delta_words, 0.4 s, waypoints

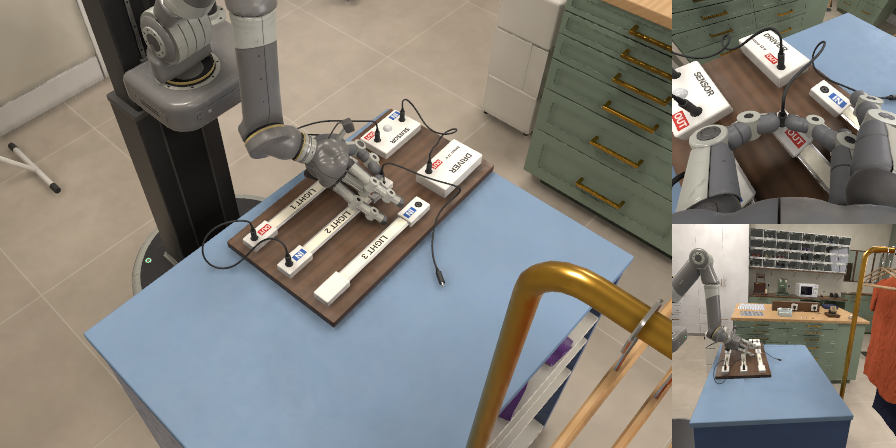R 57 1070 1002, 83 55 8, 11 -1 -99, 6, tips 0 -18 159, 30 94 177, 0 11 162, -30 94 177. Base. Camera 1988, -3 77 63, 100 3 0

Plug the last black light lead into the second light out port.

R up 1 tipaway 0 open 17t500494499i500525485m500511499r500523487 B500500500
